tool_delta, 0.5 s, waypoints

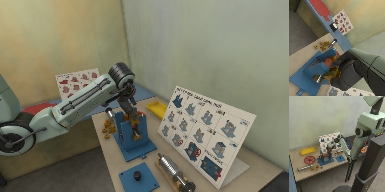R -92 342 607, 28 95 14, -43 0 90, 31, tips 19 30 149, 30 80 150, 8 80 150, -13 49 71. Base. Camera 553, -4 38 92, 99 10 0

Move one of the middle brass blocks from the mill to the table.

R443469452500500499485t502525493i499488497m499487495r500501497 B500500500
